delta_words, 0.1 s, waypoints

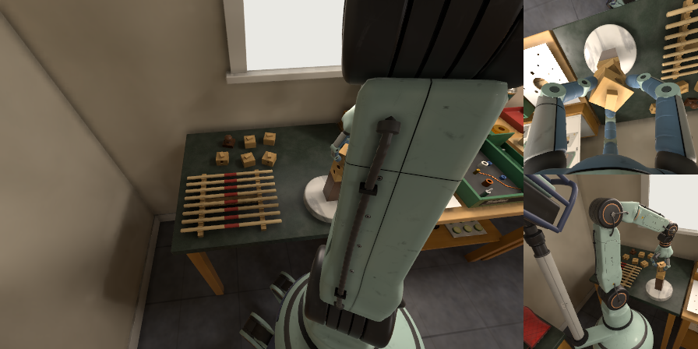R 239 445 433, -1 100 1, -80 -1 61, 48, tips 0 -30 146, 29 16 146, -29 16 146. Base. Head -52 51. Camera 681, 0 78 63, 100 0 0

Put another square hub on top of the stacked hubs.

R down 12 close 15t500503499i493497498m508499498 B500500500 E502500
